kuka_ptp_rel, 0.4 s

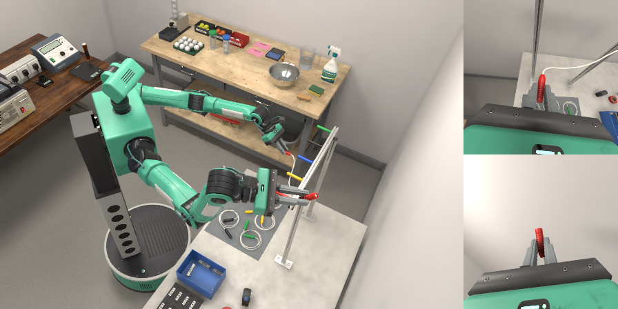R joints 130 70 -34 56 -137 81 -4, 373 -889 978, 86 -50 -7, -50 -83 -24, 14. L joints 78 -20 -59 48 -122 58 -1, 713 -339 440, 37 -64 -67, -87 -50 0, 14. Torso joints 754. Camera -19 -1276 1723, 29 59 -75, 91 -41 3

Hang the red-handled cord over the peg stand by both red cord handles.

R: PTP_REL {A1 -7.86, A2 11.52, A3 3.60, A4 7.24, A5 8.86, A6 2.11, A7 7.56}
R: GRIP(0.0)
L: PTP_REL {A1 0.00, A2 -0.09, A3 0.01, A4 -0.22, A5 0.05, A6 -0.09, A7 -0.12}
L: GRIP(0.0)
